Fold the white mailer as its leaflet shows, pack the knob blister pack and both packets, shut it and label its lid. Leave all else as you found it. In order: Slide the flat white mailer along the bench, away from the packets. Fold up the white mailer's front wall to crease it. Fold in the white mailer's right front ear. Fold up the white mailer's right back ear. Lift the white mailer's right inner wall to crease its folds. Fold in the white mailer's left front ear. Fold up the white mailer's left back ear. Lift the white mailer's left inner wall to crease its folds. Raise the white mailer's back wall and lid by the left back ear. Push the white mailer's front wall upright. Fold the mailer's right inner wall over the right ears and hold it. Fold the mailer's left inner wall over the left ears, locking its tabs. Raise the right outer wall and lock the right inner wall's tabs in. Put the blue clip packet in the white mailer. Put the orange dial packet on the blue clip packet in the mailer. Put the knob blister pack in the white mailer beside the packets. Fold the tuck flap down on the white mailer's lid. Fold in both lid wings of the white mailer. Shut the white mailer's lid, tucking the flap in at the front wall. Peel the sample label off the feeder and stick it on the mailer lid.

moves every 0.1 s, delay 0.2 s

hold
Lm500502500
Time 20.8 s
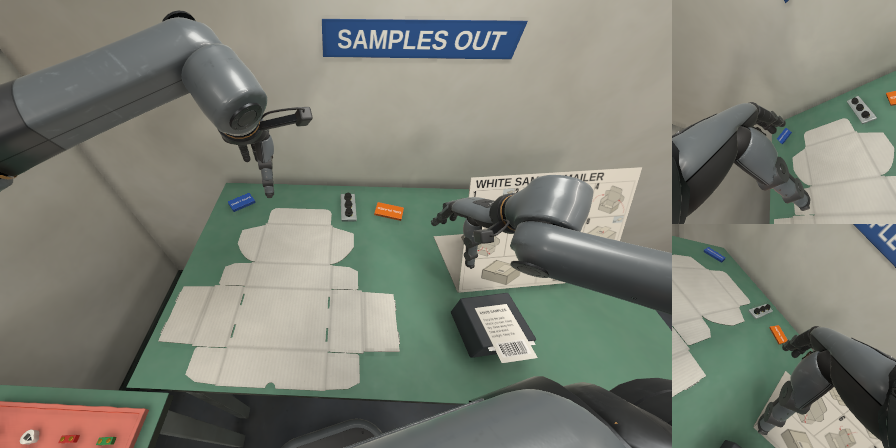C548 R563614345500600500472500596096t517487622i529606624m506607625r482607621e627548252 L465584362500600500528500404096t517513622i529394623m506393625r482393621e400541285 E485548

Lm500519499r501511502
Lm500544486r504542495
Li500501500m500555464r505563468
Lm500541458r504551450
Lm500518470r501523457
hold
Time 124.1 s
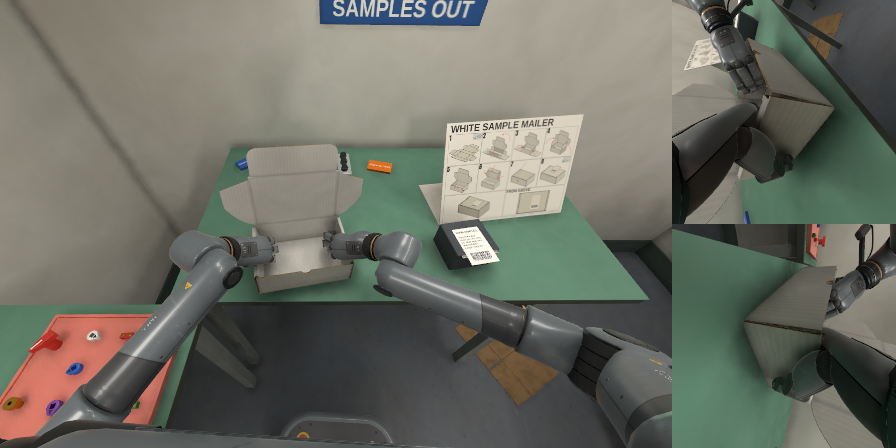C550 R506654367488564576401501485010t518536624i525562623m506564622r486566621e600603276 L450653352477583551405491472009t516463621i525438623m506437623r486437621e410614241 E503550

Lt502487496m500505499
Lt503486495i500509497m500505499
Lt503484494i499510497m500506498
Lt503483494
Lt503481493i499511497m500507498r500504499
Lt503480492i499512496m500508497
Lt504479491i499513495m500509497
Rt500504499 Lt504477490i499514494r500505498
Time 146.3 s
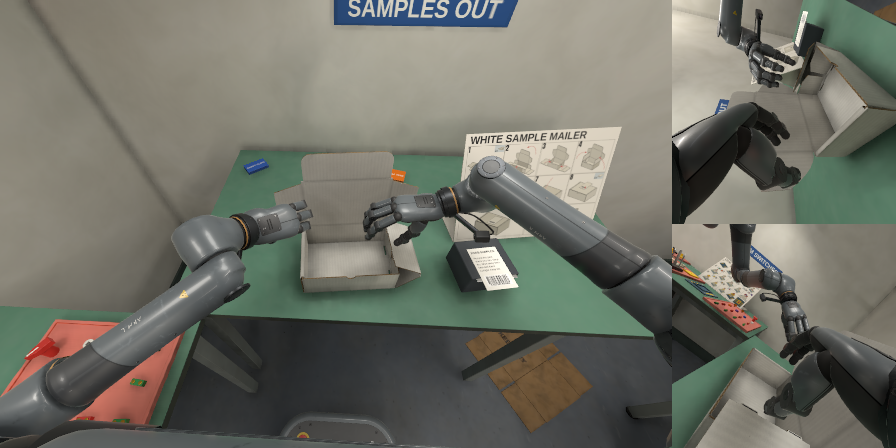C550 R528623347450586497414450495067t517505624i527589625m506589625r484589621e612583273 L476625350495571570402511481046t517485624i526422625m506422625r485421621e395605248 E503550

Le503501509
hold
L500500498500500500500
L500500498
hold
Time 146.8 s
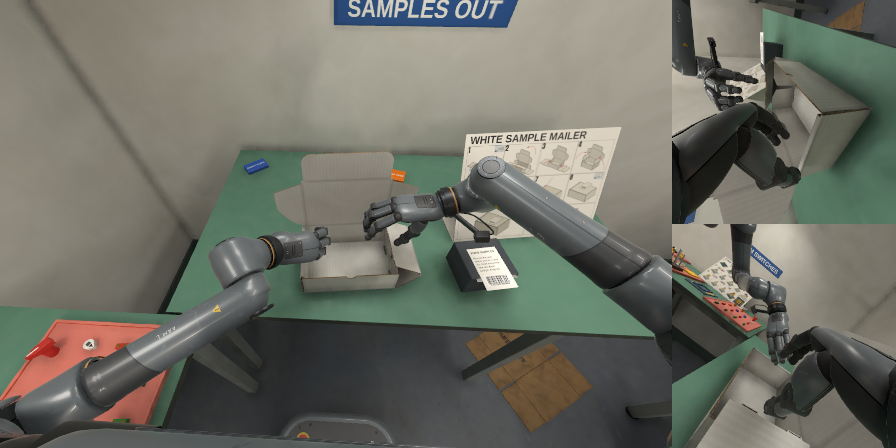C550 R528623347450587497414450495067t517505624i527589625m506589625r484589621e613583273 L482635349495567574400499494046t517485624i526422625m506422625r485421621e397606250 E503550

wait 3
R501501498 L500501498
hold
L500501498
hold
hold
L498512505497500499500t500495500i500505500m500505500r500505500
L495523510494500499500
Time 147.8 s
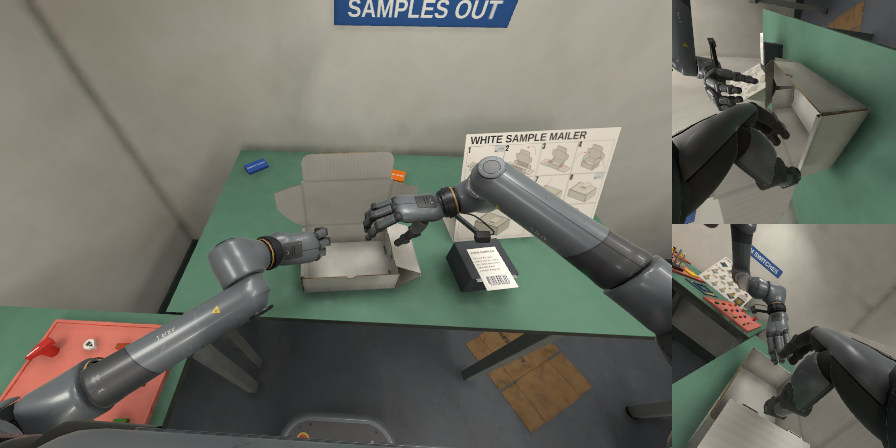C550 R528623346450587497414450495067t517505624i527589625m506589625r484589621e613583273 L481635348495567574400499494046t517485624i526422625m506422625r485421621e397606250 E503550

L495526511493500499500i499506500m500505500r500505500
L496525509494500499500t500496500i499506500m500505500r500505500
L498523505t500496500i499506500m500505500r500505500
L499521501499501500500t500496500i499506500m500505500r500505500
L500512499t500495500i499506500m500505500r500505500
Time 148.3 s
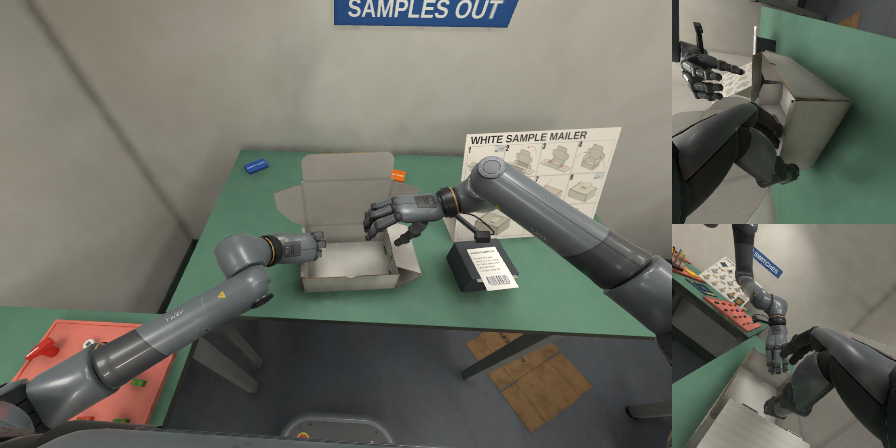C550 R528623346450587497414450495067t517505624i527589625m506589625r484589621e613583272 L479648353496574567400500494031t517478624i526431625m506430625r485429621e397605255 E503550

L500504498500500500500t500495500i499506500m500505500r500505500
Lt500495500i499506500m500505500r500505500
Lt500495500i499506500m500505500r500505500
Lt500495500i499506500m500505500r500505500
Lt500494500i500502500m500505500r500505500
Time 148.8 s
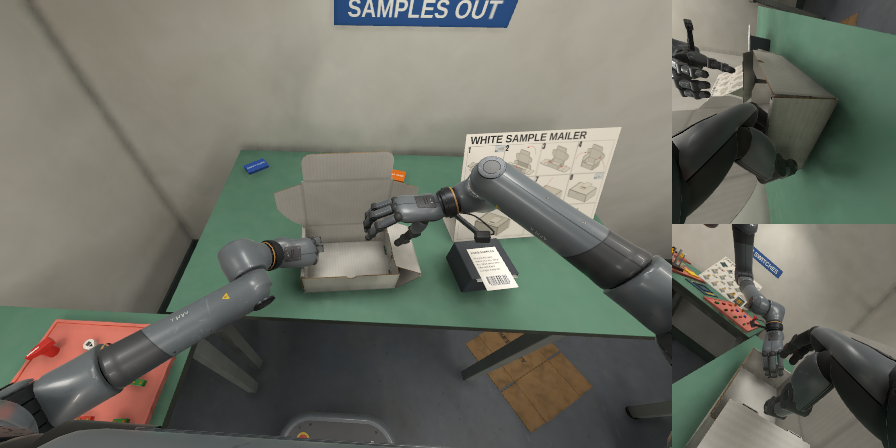C550 R528623346450587497414450495067t517505624i527589625m506589625r484589621e613583273 L479651353496574567400500494016t517471624i525440625m506438625r486437621e398606255 E503550

Lt500494500i500500499m500505500r500505500
L498501499t500494500m500505500r500506500
L489500500t500498499i500502499m500501499r501506500
L478500502t500494498i500505499m500502499r500502499
L471501503t501488496i499508498m500503498r500503499
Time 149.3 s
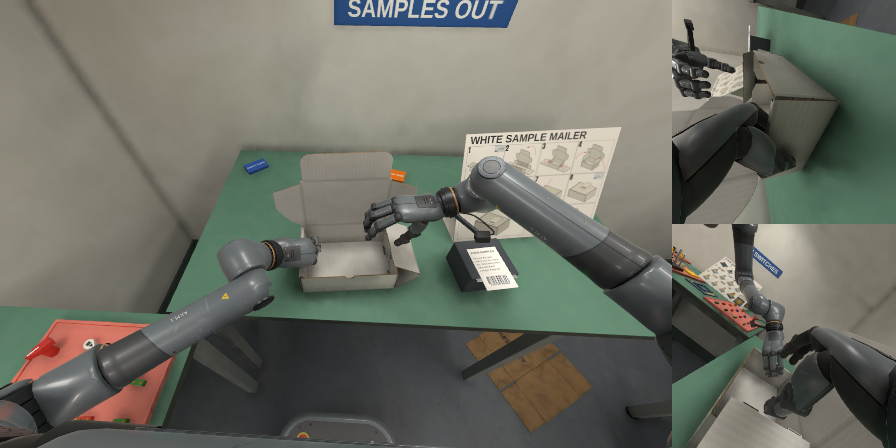C550 R528623346450587497414450495067t517505624i527589625m506589625r484589621e613583273 L477651353496574567400500494008t517466625i525442625m506443625r487444622e396604255 E503550

L470501502t501485495i499508497m500504498r500503499
L472500501r500502499
L472500501i499508497r500503499
L472500502
L474501502
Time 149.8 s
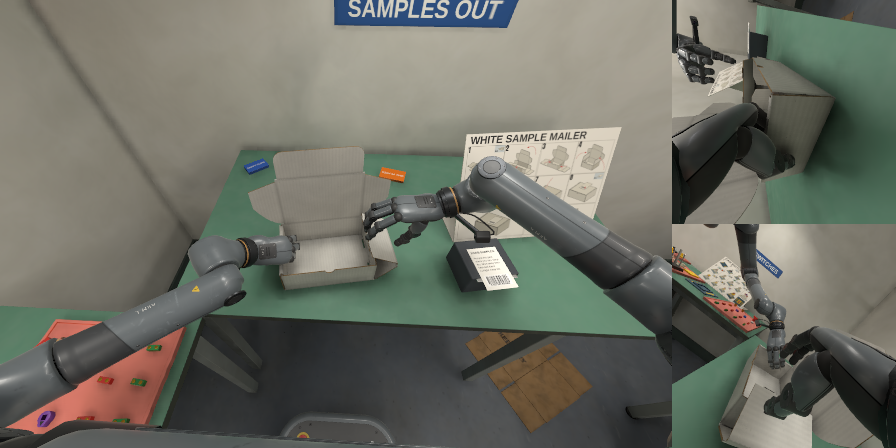C550 R528623346450587497414450495067t517505624i527589625m506589625r484589621e613583273 L462651355496574567400500494005t517465624i524443624m506444624r487445621e387593253 E503550

L484501501
hold
hold
hold
hold
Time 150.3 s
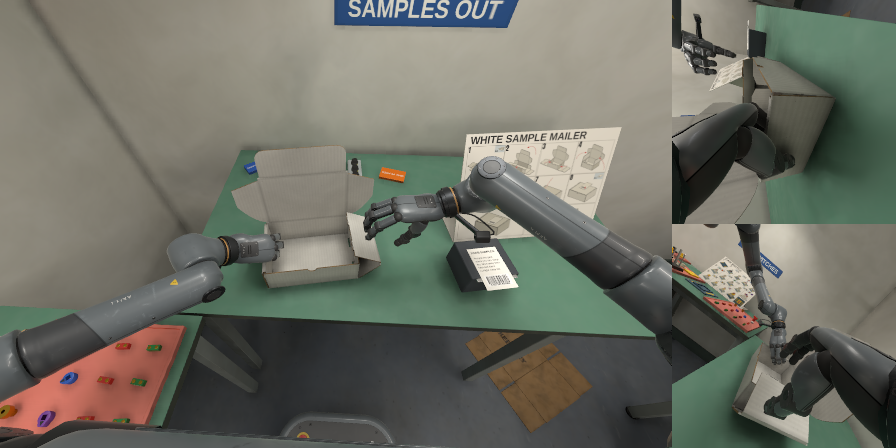C550 R528623346450587497414450495067t517505624i527589625m506589625r484589621e613583273 L455651356496574567400500494005t517465624i524443624m506444624r487445622e383587254 E503550

hold
L502500498
hold
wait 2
R498512514501505506500e488511508 L500502498
R495525529503510512500 L500504498
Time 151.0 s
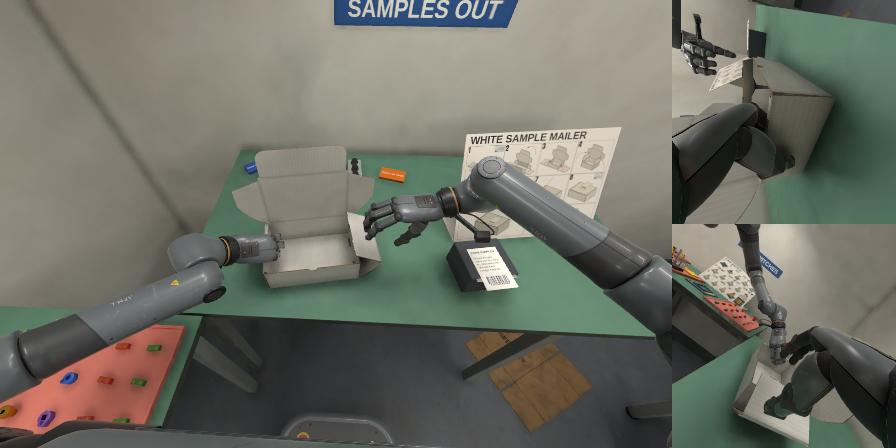C550 R528623346450587497414450495067t517505624i527589625m506589625r484589621e613583273 L455651356496574567400500494005t517465624i524443624m506444624r487445622e383587254 E503550

R494531532503511513500 L501504499
R494532527502509511500
R493533516502506507500
R491532506
R485521500
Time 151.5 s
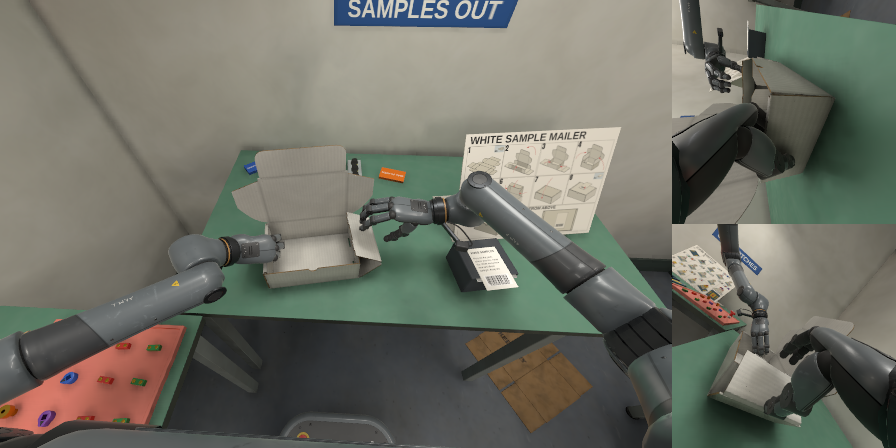C550 R525636361435576508425435505067t517505624i527589625m506589625r484589621e601596276 L455652356496574567400500494005t517465624i524444624m506444624r487445622e383588254 E503550

R478510499501498498500e485501514
R476502499502494492500 Lt503486496m500502500r500504498
R479497501503491487500
R480497501504491485500
R481499500505491484500
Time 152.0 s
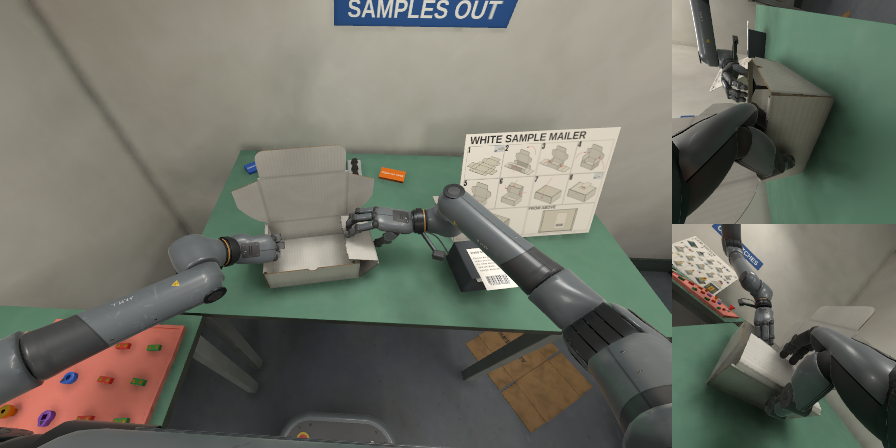C550 R515643362439579507421439500068t517505624i527589625m506589625r484589621e595595282 L455651356496574567400500494005t517465624i524444624m506444624r487445621e383588254 E503550

R480503500505492484500t500503500i500499500m500499500r500496500
R481506501505494485500t500507500i500496500m500498500r501494500
R488504500504497490500t500508500
R496501499502499497500i500496500m500497500r500496500
R500501499t499498500i500503500m500501500r500505500
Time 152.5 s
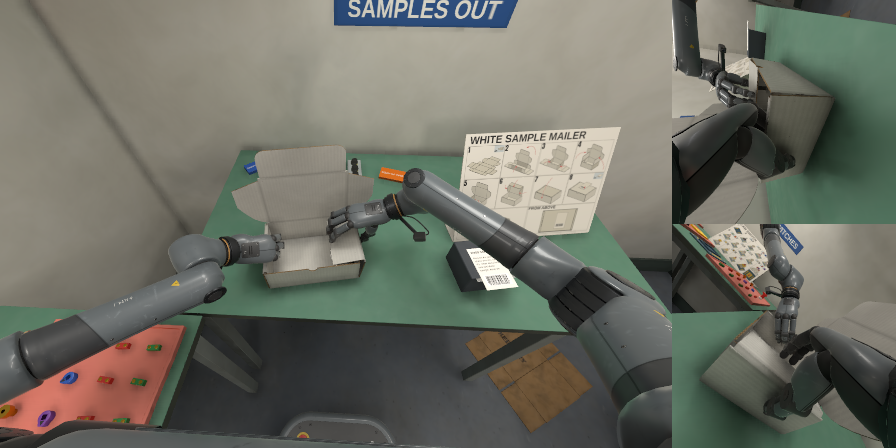C550 R506645362463593508408465483065t517506624i527586625m506588625r484585621e591589291 L455651356496574567400500494005t517465624i524444624m506444625r487446621e383588254 E503550

hold
R500501499500500499500t499499500i500498500m500497500r500497500
R501503499503501494500t499500500m500495500r500496499
R502505499505502489500m500495500r500496499e501489507
R502506499506502487500i500495500m500495500r500495500
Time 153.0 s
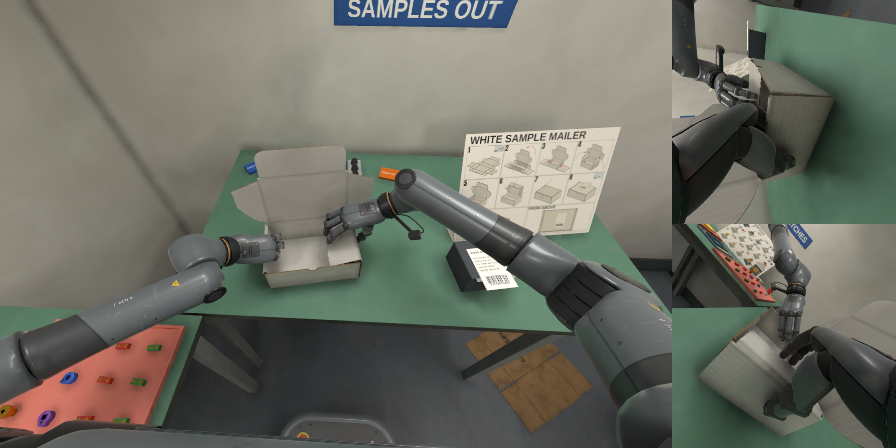C550 R506645362466594509407468483066t517504624i527586625m506586625r484585621e591588291 L455651356496574567400500494005t517465624i524444624m506444625r487446621e383588254 E503550

R502506499506502486500t501500500i500500499m500495500
R502507499506502486500i500501500m500495500r500495500
R503508500506503487500t501501500i500499500m500499500r500496500
R503508500506503487500t500507500i500495500m500498499
R502508500506503488500r500499500
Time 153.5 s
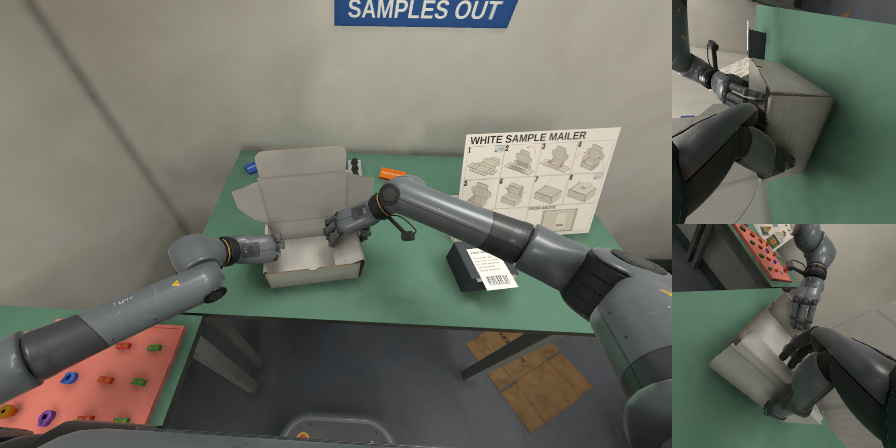C550 R507648363490597521402493484062t517504624i527584624m506581625r485578621e593582294 L455651356496574567400500494005t517465624i524444624m506444625r487446621e384588254 E503550

R502507501506503489500t500506500i500494500m500497500r500499500
R501506500506503491500t500505500i500494500m500496500r500497500
R501505500506503492500t500505500i500495500m500496500r500496500
R502505499506502492500t500505500i500495500m500496500r500496500
R502505500505502494500t500505500i500495500m500496500r500496500
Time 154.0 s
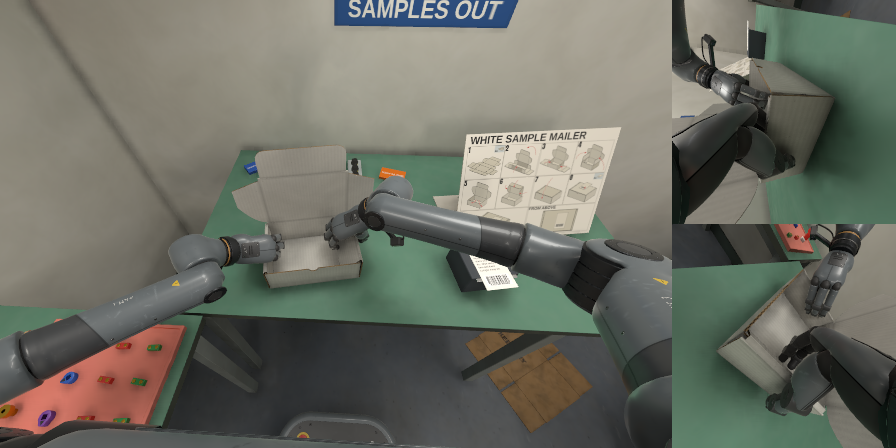C550 R509651363510595531401514490049t517512624i526578624m506577624r485574621e592581295 L455651356496574567400500494005t517465624i524444624m506444625r487446621e383588254 E503550

R502504500505502496500t500504500i500494500m500496500r500496500
R503503499504501498500t500504500i500494500m500496500r500496500
R504502499504500499500t500504499i500494499m500496500r500496500
R504501499505499500500t500505499i500494499m500496500r500496500
R504501499505499501500t500504499i500494499m500496500r500496500
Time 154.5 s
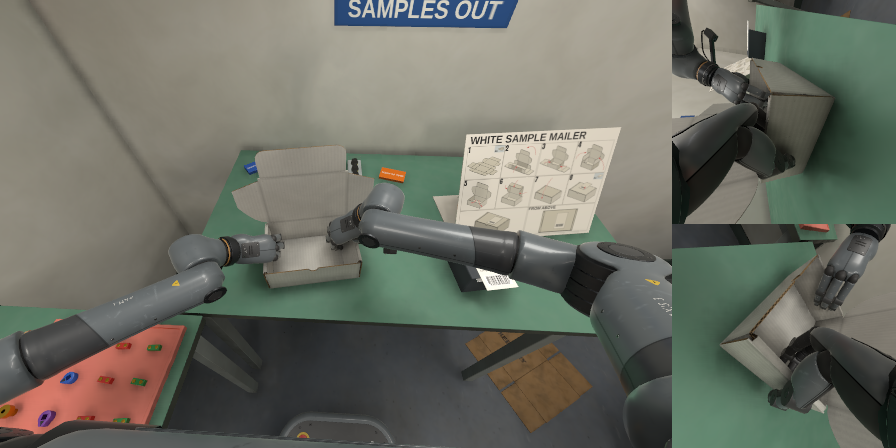C550 R510653364519590539403523495036t517519624i526573625m506571624r486568621e593582294 L455651356496574567400500494005t517465624i524444624m506444625r487446621e383588254 E503550

R504501499505499503500t500503500m500496500r500497500
R504501500505499504500t500503500i500495500r500497500
R505501500506498505500m500497500r500497500
R504500499506498505500t500503500i500495500m500496500r500497500
R504501499507497506500t500504499i500495499m500496499r500497500
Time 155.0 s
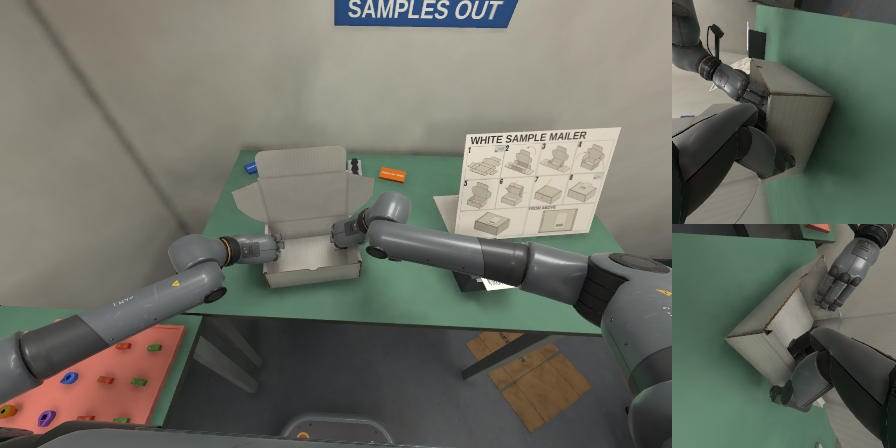C550 R511652364514587547402519495026t517524623i525567624m506566624r486563621e597584290 L455651356496574567400500494005t517465624i524444624m506444625r487446621e383588254 E503550

R503501499507496508500t500505499i500494499m500495499r500498499 Lm500502499r500502499
R503501500505497506500t500506499i500494499m500495499r500498499
Rt500506499r500498499
Rt500506499i500495499m500496499
Rt501506499i500494499m500495499
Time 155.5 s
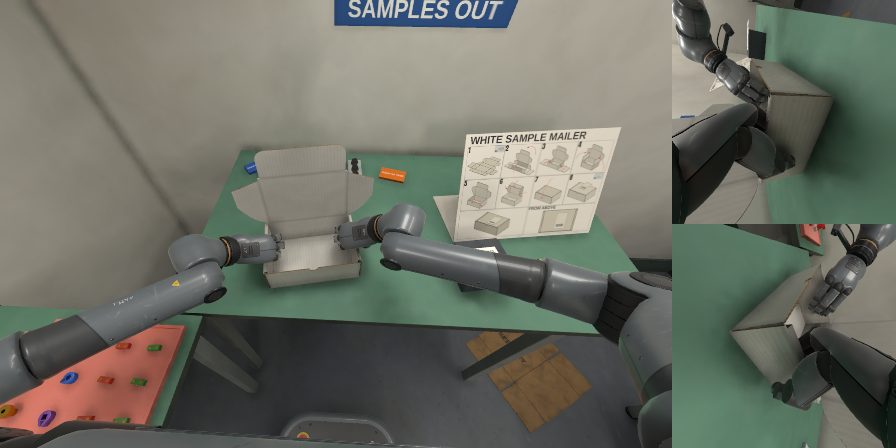C550 R512652365502582557401509491014t517531622i525561624m506561624r486561621e601586285 L455651356496574567400500494005t517465624i524444624m506444625r487445621e383588254 E503550

Rt501506499m500495499
Rt501506499i499493499m500494499
Rt500507498i499492498m500494498r500499500
Rt500509498i499491497m500493498
Rt501511497i499490497m500492498r500499500
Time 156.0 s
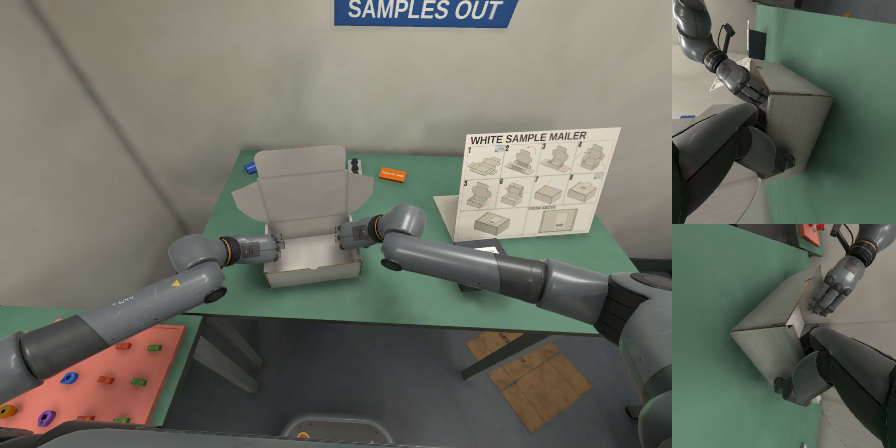C550 R512652365502582557401509491006t518536621i525559624m506559625r486560620e601586285 L455651356497574567400501494005t517465624i524444624m506444625r487445621e384588254 E503550

Rt501512496i499489496m500492497r500498500
Rt502514495i499488496m500491496
R501501499
R501501499502500500500t502516494m500491496r500498499
R502500499508498503500t502517493i499488495
R502500500513497505500t502518493i499487495m500490496r500498499
R502500500516497506500t502517493
R502500500516497506500t502515495i499489496m500491496r500499500
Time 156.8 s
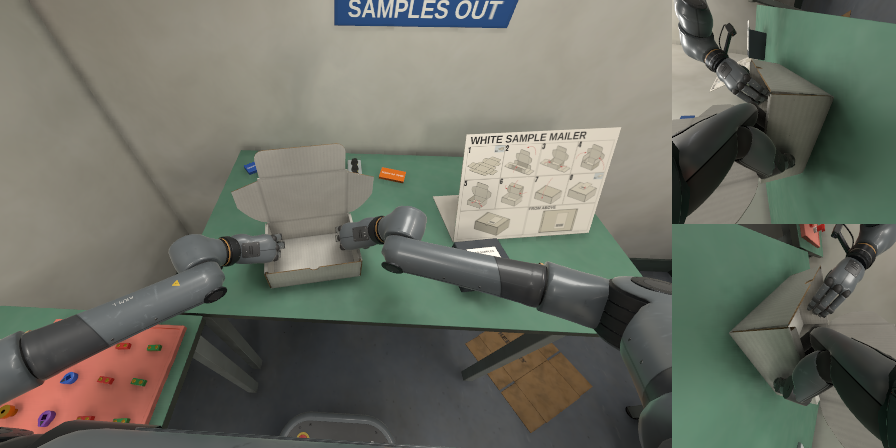C550 R512652365498578563401506490004t517537622i524557624m506558625r486558620e602589281 L455651356497574567400501494005t517465624i524443624m506444625r487445621e384588254 E503550

R501504500513497505500t503513495i499490496
R501508500509498503500t503512496i499491497
R501511500505499502500m500492496 L499504498
R501514499t501512496i499492497m500493497r500498499
Ri499493497m500494497
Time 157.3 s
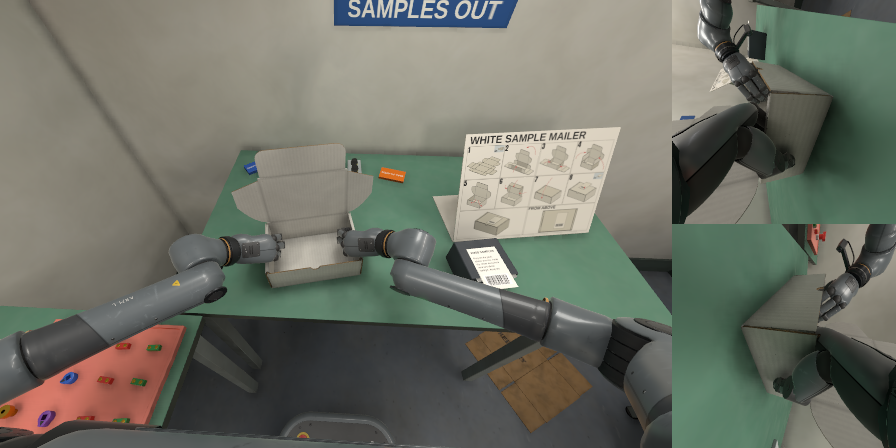C550 R512653366489563577401500486004t518535622i524556624m506556625r486558621e602597273 L455651356497574567400501494005t517464624i524443625m506444625r487445621e383588254 E503550

Rt501512496
hold
Rt502512496
hold
R502513500t501506499i500497499m500497499r500499500
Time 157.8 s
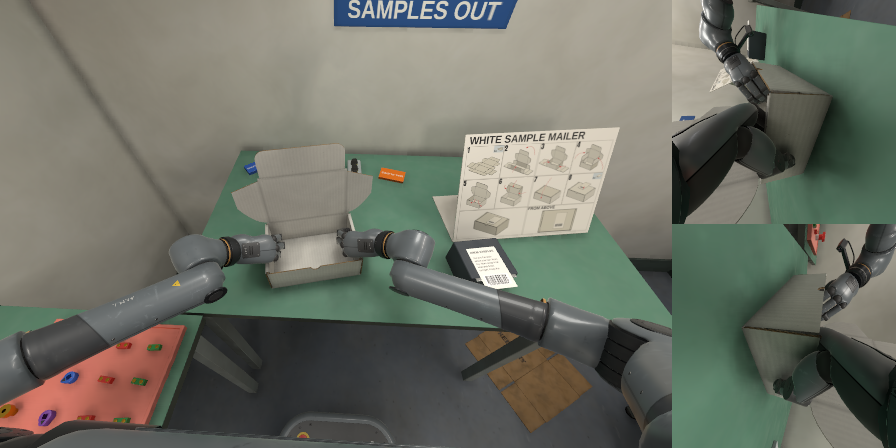C550 R512653366489564576401500486005t516534622i524555624m506556625r487557620e602597275 L455652356497574567400501494005t517464624i524443625m506443625r487445621e383588254 E503550

R502515500t500501500i500500501m500500501r500500501
R503517500t500499500i500501500m500501500r500501500
R503518500t500499500i500502500m500502500r500502500
R503519500t501499499i500503499m500503499r500503500 Lt502488496i499509497m500504498
R504520500t501499500i500503500m500504500r500504500
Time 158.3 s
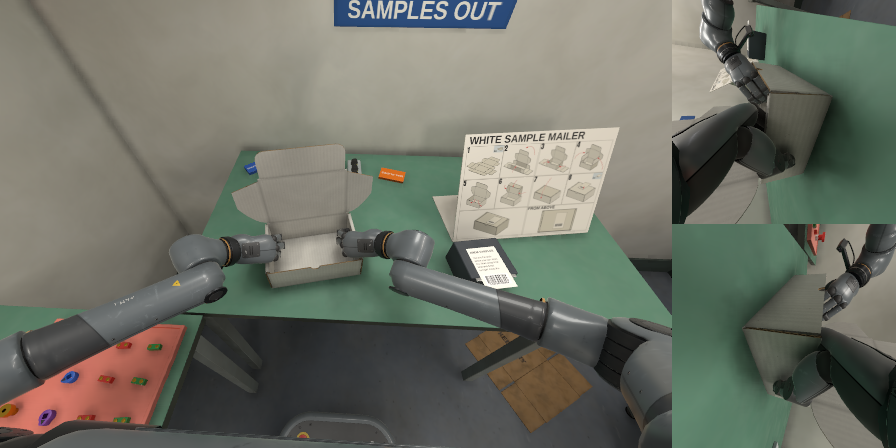C550 R511654367489564576401500486008t516532623i524556624m506557625r486557620e602596275 L455652356497574567400501494005t517464624i524443625m506443625r487445621e384588255 E503550

R504520500t501494500i501508501m500510500r499507500
Rt501493501i501508501m500508500r499506500
Rt501493500r500505500
Rt500499501
Rt500503500i500501500
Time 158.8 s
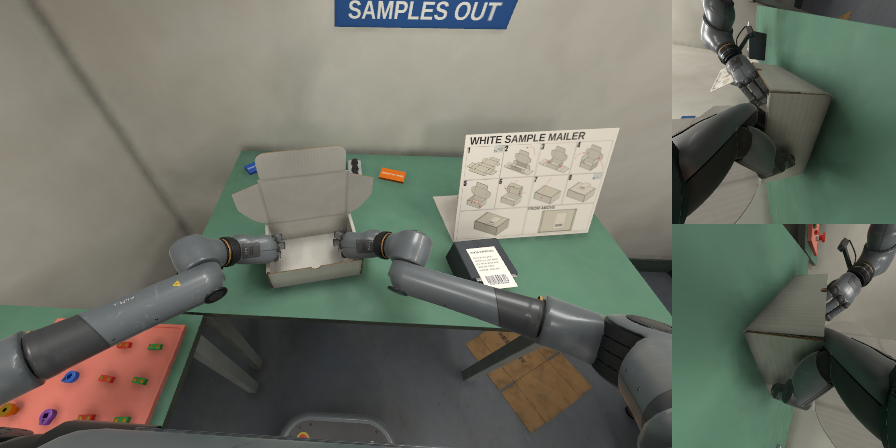C550 R511655366490566575401500486024t517525623i525565625m506566625r486565620e602596276 L456652356497574567400501494005t517464623i524443625m506443625r487445621e384588255 E503550

R506516502t500498500i501506500m500505500r499506500
R506511501t500492500i501511500m500510500r499511501
R506506501
R505502501
R504496499r500501500
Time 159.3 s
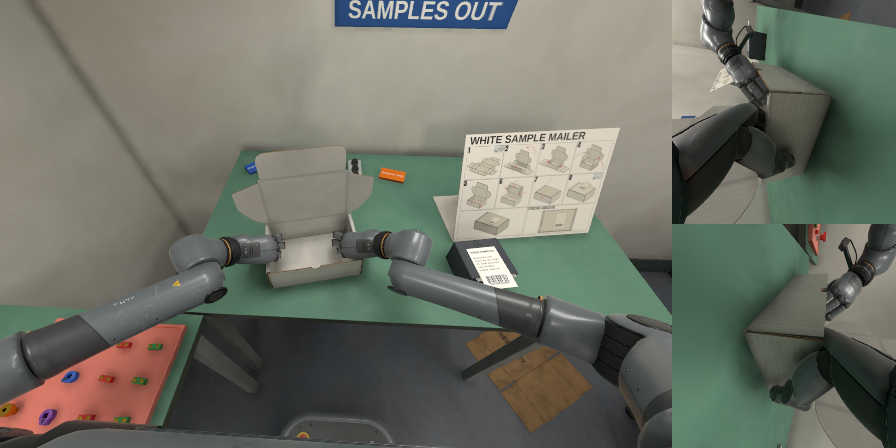C550 R511655366490566575401501486033t517522624i526572625m506572625r485572621e602596276 L456651356497574567400501494005t517464623i524443625m506443625r487445621e384588255 E503550

R504490496503499502500
R502485493501499501500
R500483491499499501500
R499486493
hold
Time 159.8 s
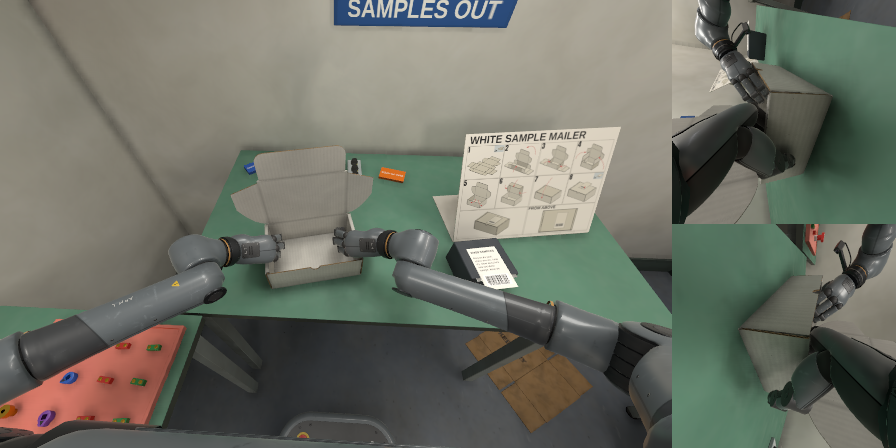C550 R512649364490564576401501486044t517516624i526577625m506577625r485577621e605594272 L455651356497574567400500494005t517465624i524443625m506444624r487445621e383588254 E503550

hold
hold
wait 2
R499502499
hold
hold
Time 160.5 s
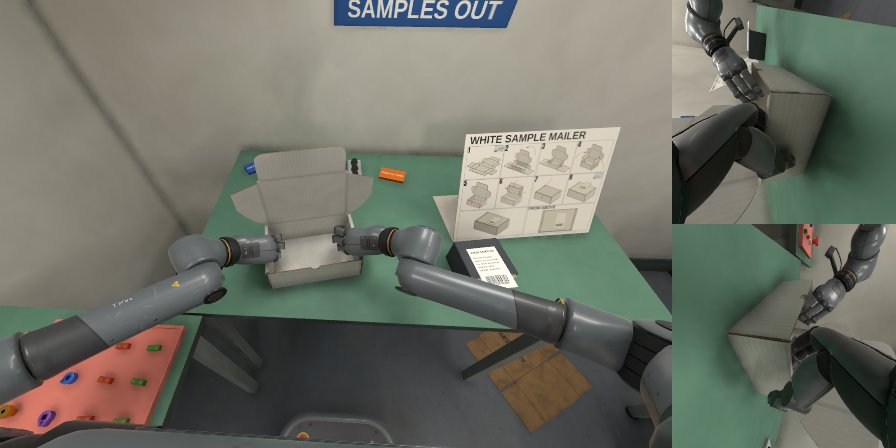C550 R512646363489564576401500486044t517516624i526577625m506577625r485577621e606594272 L455651356497574567400501494005t517465624i524443625m506444624r487445621e383588254 E503550

hold
R499480494497500500500t500495500i500505500m500505500r500505500 Lt501494498i500505498m500501499r500501499
R499461486495501501500t500490500i501510500m500511500r499510500 Lt501500500i500501500m500501500r500501500
R496459476494507504500t500485500i501515500m500515500r499515500 Lt500501500i500499500m500499500r500499500
R494466468492515507500 Lt500501500i500498500m500498500r500498500
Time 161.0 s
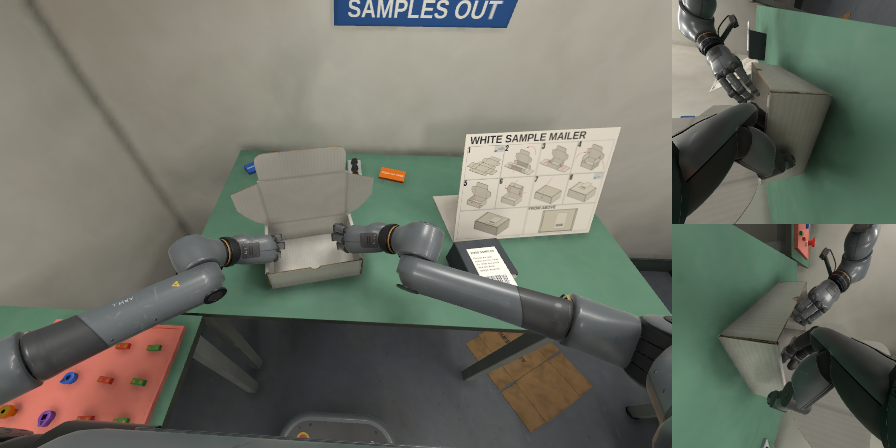C550 R512638360489567574401499486053t517512624i527582625m506582625r484582621e609589273 L455652355497574567400501494006t517465624i524443625m506444624r487445621e383588254 E503550

R494469469492520509500 Lt500502500i500498500m500497500r500497500
R495470475492522509500 Lt500503500i500497500m500497500r500497500
R497471485492523509500 L500499499t500508500i501491500m500491500r499490500
R498471494492523509500 L500496498t500512500i501485499m500487500r499485500
R499471502492523509500 L502487494502498500500t499516500i502483500m500484500r498482500
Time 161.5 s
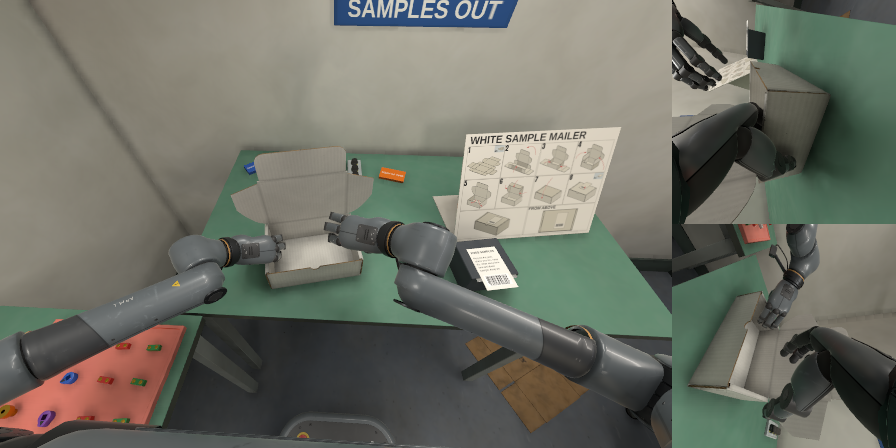C550 R510620346502577564404484523076t517500624i528593625m506593625r483593621e606601261 L455652356496574567400500494016t517470624i525437625m506438624r486440621e383588254 E503550

R499471506492523509500 L504478489504495501500t499517500i502484500m500483500
R499470507492522509500 L509466485507492501500t500518500i501485500m500482500r498482500e511524474
R499470507493522509500 L513457484508490500500t500518500i502484500m500482500r498482500e515528474
R500471507492522509500 L516454489504491498500t500518500i502484500m500482500r498482500e514522489
R500471508492522509500 L515455496500493495500t500516498i501485499m500484500r499486500
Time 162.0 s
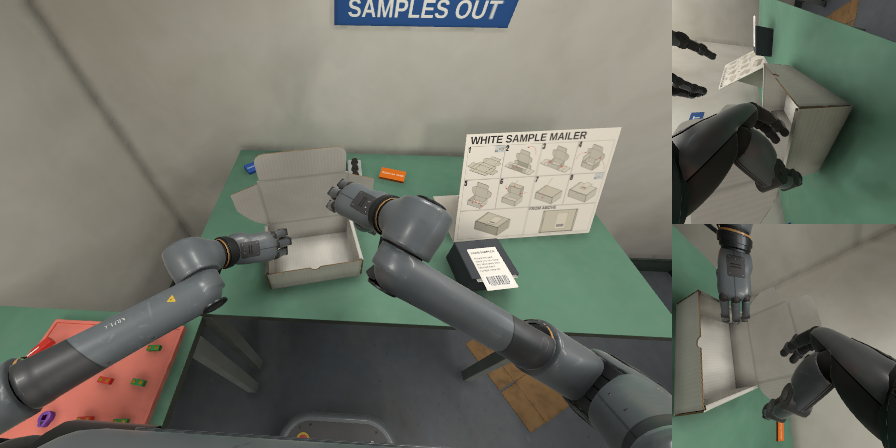C550 R510604349512587548426475563076t517500624i528593625m506593625r483593621e591609269 L458637351489568572401501484068t517496624i527411625m506411625r484412621e386595242 E503550

R500471510492523509500 L498451502496491489500r499490500
R500471510492523509500 L476447504494487483500r499493500
R500471513492522509500 L465445502494486481500e487480495
R501471517492522509500 L464445501494486481500e490483495
R503471528492522509500 L464445502493485481500e492485498
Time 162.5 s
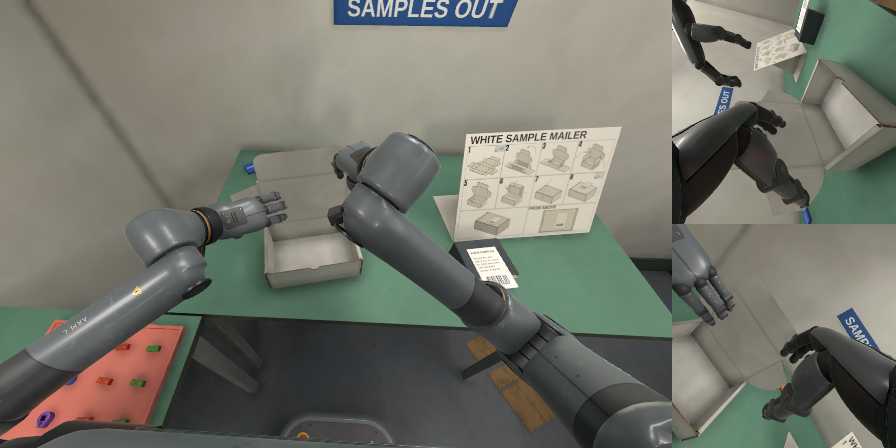C550 R510589354511595528464478591076t517500624i528593625m506593625r483593621e573607283 L453610351491576565409521464096t517511622i529396624m506395625r482395621e384591239 E503550

R504472539492522509500e479464537 L465445504493485481500e494489502
R505473547493522509500e487455538 L469448507493486481500
R507473548494521508500e493451534 L476450510493486481500
R505483530496513505500e497466521 L493457518493485481500
R503494510 L511466527493485481500
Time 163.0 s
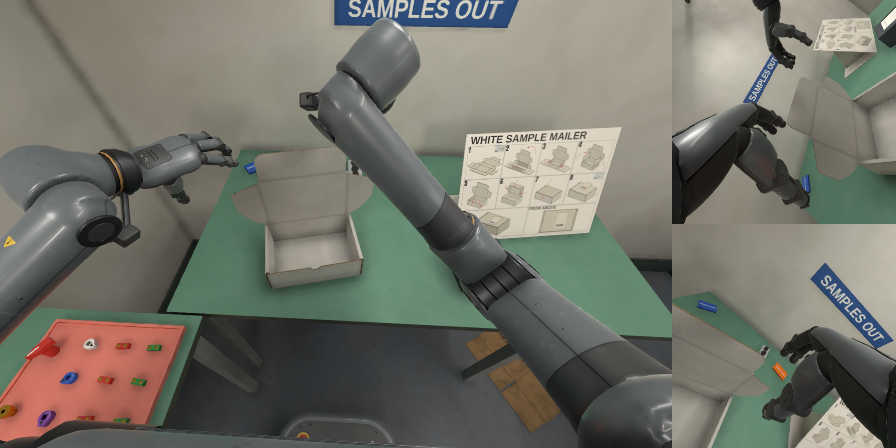C550 R511573375503600509506490599076t517500624i528593625m506593625r483593621e561588301 L437581354505585553434543438096t517511622i529396624m506395625r482395621e381586238 E503550

L527474536494485482500
L535479539494486483500
L526489526496491489500
L511497509
L502501498
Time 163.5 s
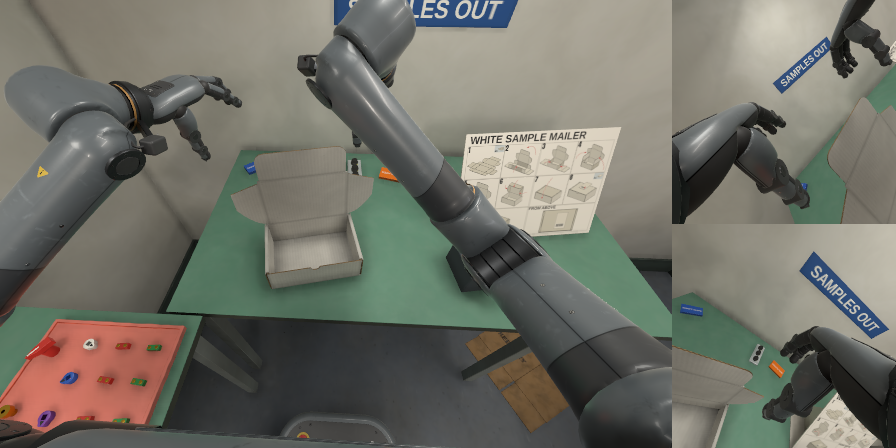C550 R512572377501600508511492599076t517500624i528593625m506593625r483593621e561585303 L448568370519587546467549420096t517511622i529396624m506395625r482395621e384585264 E503550

hold
hold
hold
R503501500 L501502500
R503500500 L500502500
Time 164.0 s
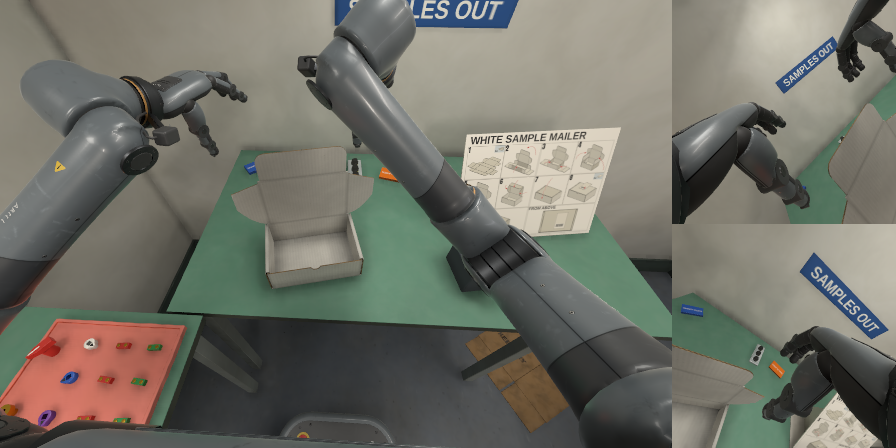C550 R512572377502600509511491599076t517500624i528593625m506593625r483593621e562585303 L448568371519587546467550420096t517512622i529396624m506395625r482395621e385585265 E503550

hold
hold
L500500498
hold
B501500500
B507500497
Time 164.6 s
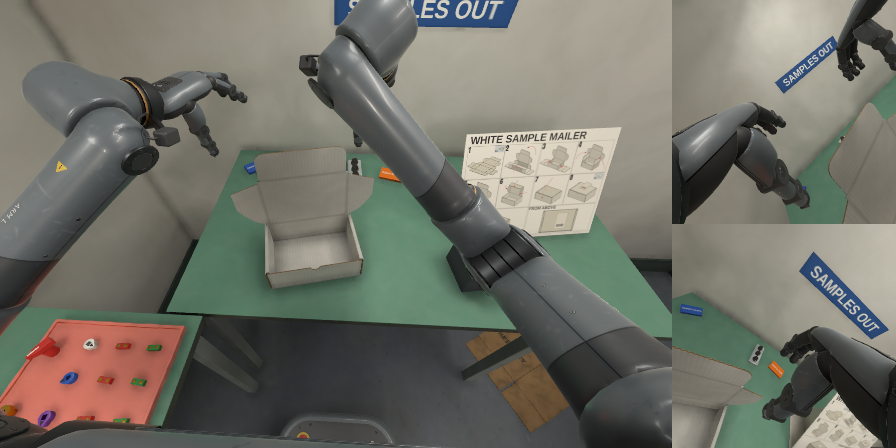C550 R512572378502600509511491599076t517500624i528593625m506593625r483593621e562585303 L448568371519587546467550420096t517512622i529396624m506395625r482395621e385585265 E503550

B518500491
B530500485
B541499480
B549499476
R511506506 L511502507 B556498473
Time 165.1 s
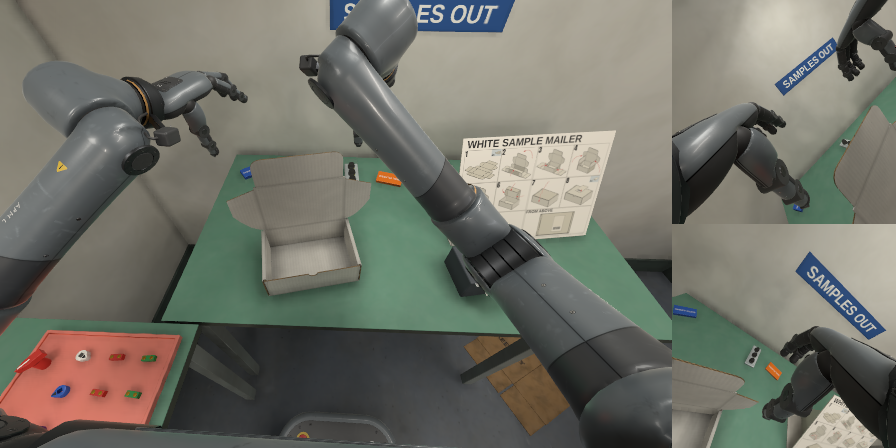C550 R513571379502600510510490599076t517500624i528593625m506593625r483593621e566585308 L449568372519586547467551420096t517512622i529396624m506395625r482395621e389585273 E503550

B560498472
B562498472
L501501499 B560499475
R495497495 B555499476
B550499477
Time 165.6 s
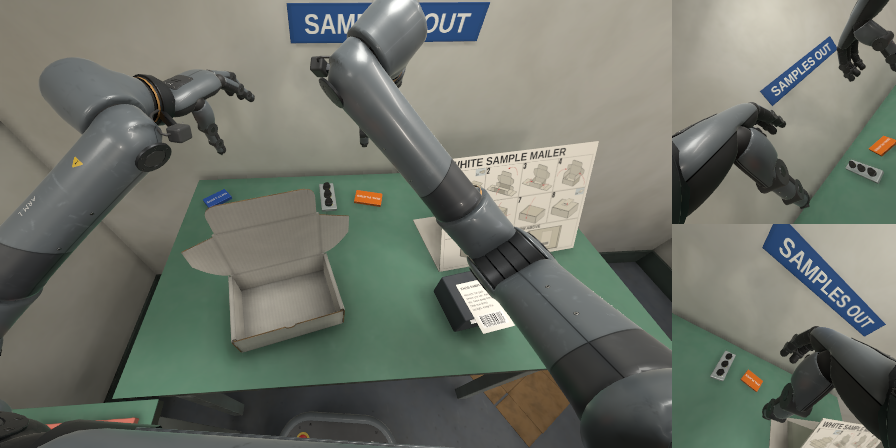C550 R515573379501600508511492599076t517500624i528593625m506593625r483593621e564585305 L450569373519587546467549420096t517512622i529396624m506395625r482395621e387585270 E503550

B541499481
R497498495 L497498494 B531499487
B520500491
L503502505500500500500
hold
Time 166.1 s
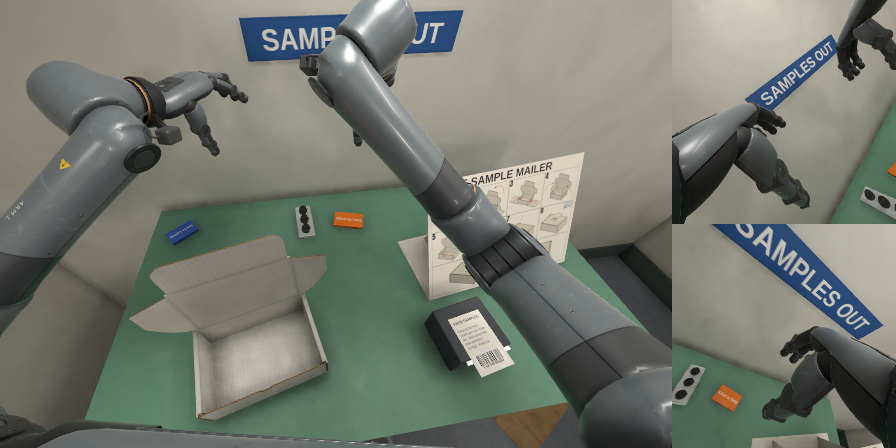C550 R512571380502600509510491599076t517500624i528593625m506593625r483593621e562584308 L448568373519586546467550420096t517512622i529396624m506395625r482395621e386585271 E503550

hold
hold
hold
hold
hold
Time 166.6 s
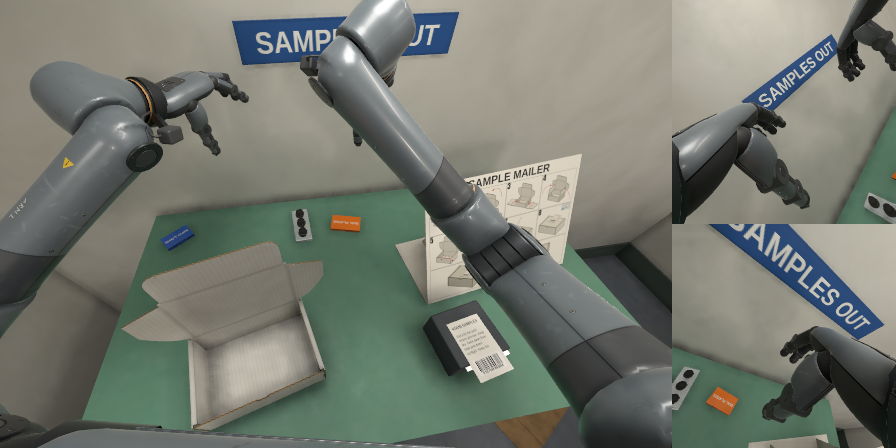C550 R512571381502600509510491599076t517500624i528593625m506593625r483593621e562584308 L448568374519586547467551420096t517512622i529396624m506395625r482395621e386585270 E503550

hold
hold
R500499498
hold
hold
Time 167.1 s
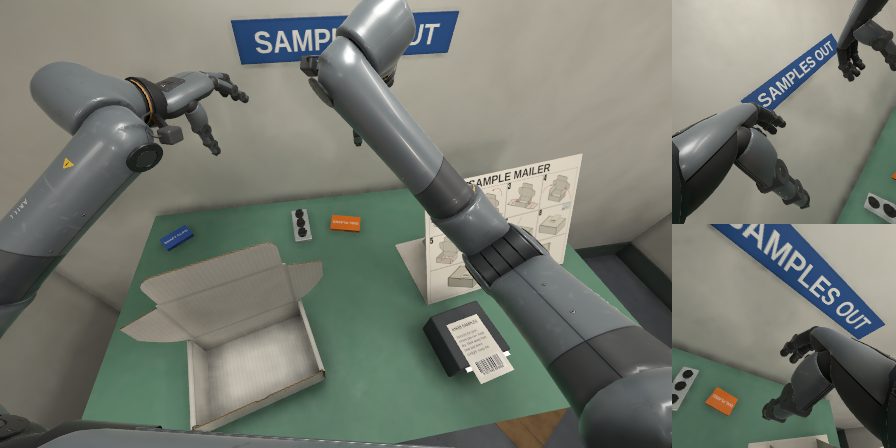C550 R512571381502600509510491599076t517500624i528593625m506593625r483593621e562584307 L448568374519586547467550420096t517512622i529396624m506395625r482395621e386585269 E503550

hold
hold
hold
hold
hold
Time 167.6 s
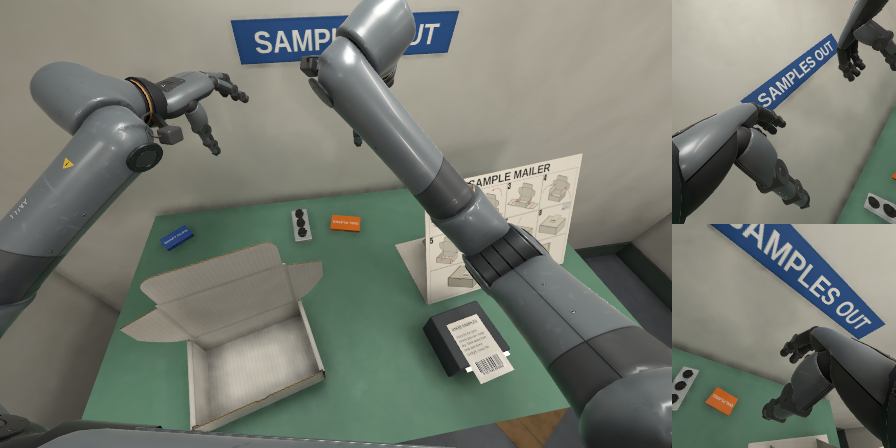C550 R512572380501600509510491599076t517500624i528593625m506593625r483593621e562584306 L448568374519586547467550420096t517512622i529396624m506395625r482395621e386585269 E503550

hold
hold
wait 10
R500525501 L481516501497503502500
R500550501 L463533501495505503500
R500562501 L455540502494506504500
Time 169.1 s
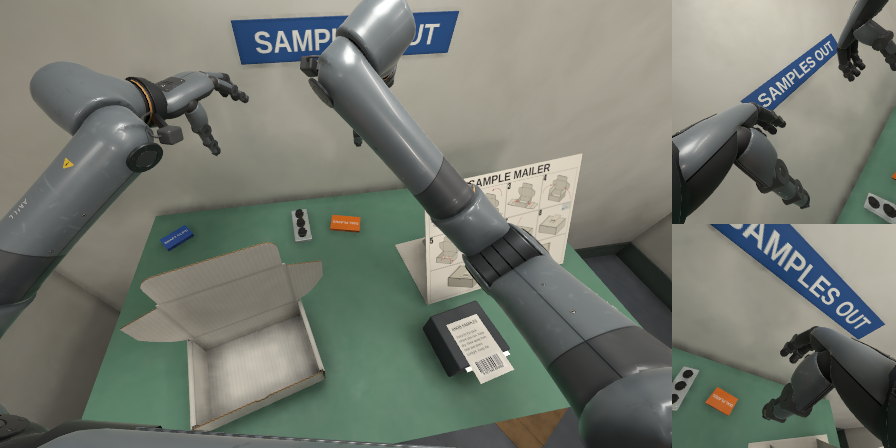C550 R512572380501600509510491599076t517500624i528593625m506593625r483593621e562586305 L447569374519587546466550420096t517511622i529396624m506395625r482395621e385585267 E503550

R500561501 L454540502494506504500
R501560501 L456539502494506504500
R501560501e510520481 L457539501494506504500
R501560501 L456538501494507504500
R501560502 L456539502494507504500
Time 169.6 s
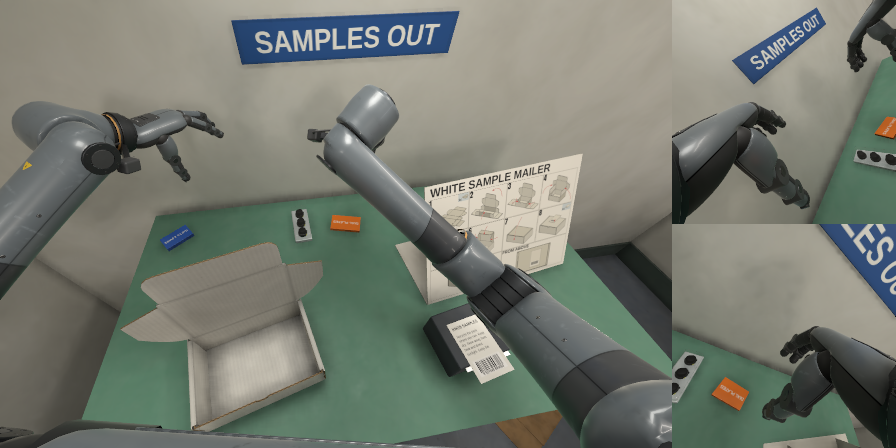C550 R512605381502600509510491599076t517500624i528593625m506593625r483593621e567600294 L423591374517593534454538420096t517512622i529396624m506395625r482395621e381582257 E503550

R500559502 L456539502494506505500
R500555501 L457539502494506505500
R501535500 L458539502494506505500
L458539501494506504500
L457539501494506504500
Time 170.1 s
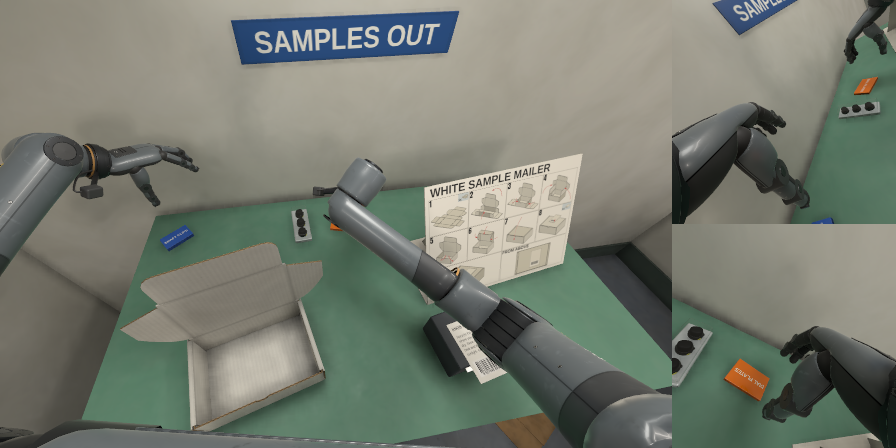C550 R513636382502600508511492599076t517500624i528593625m506593625r483593621e568608286 L399612375514597521442525422096t517512622i529396624m506395625r482395621e382583260 E503550

R500499499 L457540502494506505500
L457540502494507505500
L459537502494506505500
L475523501
L491508500499501502500
